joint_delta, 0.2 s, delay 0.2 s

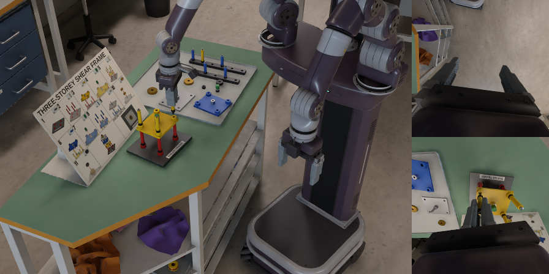R joints 22 21 44 83 0 32 38, 423 -335 966, 0 0 -100, 87 49 0, 11. L joints 4 31 8 104 0 37 -4, 461 214 1035, 0 0 -100, 0 100 0, 94. Torso joints 792. Base. Camera 1354 778 2031, -53 -55 -65, -70 71 -2

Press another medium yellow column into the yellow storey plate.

R501511504495500490499489 L500501500499500501500500 B500500500
